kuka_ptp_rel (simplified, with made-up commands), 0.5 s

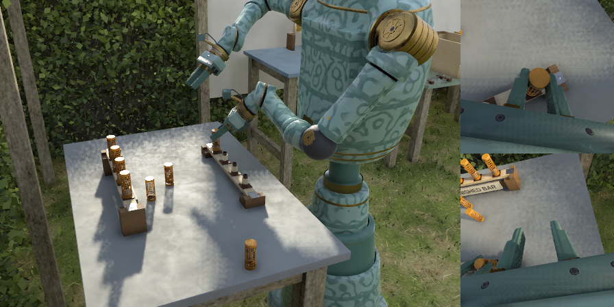R joints 34 95 -57 138 35 -44 -98, 410 -349 220, 75 13 -65, 16 -99 -1, 38. L joints 35 -6 -79 92 19 -89 -98, 378 -182 93, 63 -37 -68, -50 -86 1, 25. Torso joints 434. Base. Camera 740 1080 661, -28 -86 -44, -95 31 0

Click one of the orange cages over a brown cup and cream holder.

R: PTP_REL {A1 0.00, A2 -0.13, A3 0.10, A4 -0.42, A5 0.37, A6 0.30, A7 -0.51}
L: PTP_REL {A1 0.03, A2 0.06, A3 -1.62, A4 -3.42, A5 -2.08, A6 4.04, A7 0.58}
L: GRIP(0.0)
